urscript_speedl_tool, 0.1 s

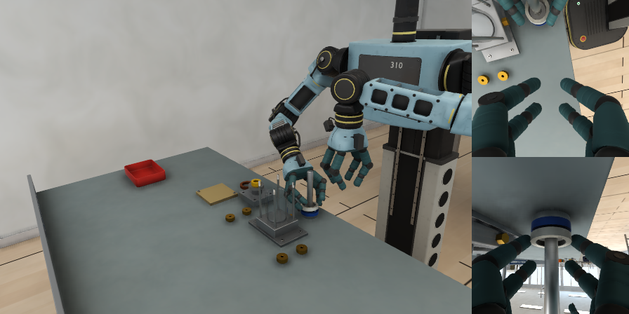R 176 483 855, 24 62 -75, 95 0 31, 44, tips 19 -29 131, 19 31 131, -19 27 131, -19 -27 131. L 237 373 755, 0 100 0, 95 0 31, 23, tips 18 19 131, 19 -19 131, -19 -19 131, -19 19 131. Base. Camera 530, -2 37 93, 100 6 0

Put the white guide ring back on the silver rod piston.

speedl(in_tool([0.009, 0.001, 0.006, 0.00, 0.00, 0.00]), a=5) # right
rq_move(188) # right
set_thumb([0.000, -0.024, 0.004]) # right
set_index([0.000, 0.033, 0.009]) # right
set_middle([0.000, 0.011, 0.005]) # right
set_ring([0.000, -0.013, 0.007]) # right
speedl(in_tool([0.000, 0.000, 0.000, 0.00, 0.00, 0.00]), a=5) # left
rq_move(202) # left
set_thumb([0.000, 0.000, 0.000]) # left
set_index([0.000, 0.000, 0.000]) # left
set_middle([0.000, 0.000, 0.000]) # left
set_ring([0.000, 0.000, 0.000]) # left
set_base([0.000, 0.000, 0.00])
